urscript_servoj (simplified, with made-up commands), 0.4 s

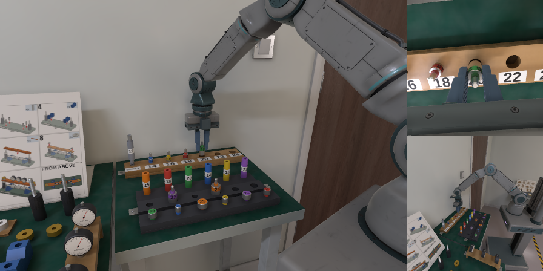R joints 6 49 10 84 -10 48 26, 651 11 54, 0 0 -100, -30 -95 0, 19. Torso joints 518. Base. Camera 12 471 392, 76 -55 -35, -59 -81 1
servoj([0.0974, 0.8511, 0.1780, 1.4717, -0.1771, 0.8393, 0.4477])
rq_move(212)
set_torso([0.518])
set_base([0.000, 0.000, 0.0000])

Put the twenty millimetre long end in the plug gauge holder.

servoj([0.0963, 0.8584, 0.1765, 1.4720, -0.1779, 0.8318, 0.4482])
rq_move(254)
set_base([0.000, 0.000, 0.0002])
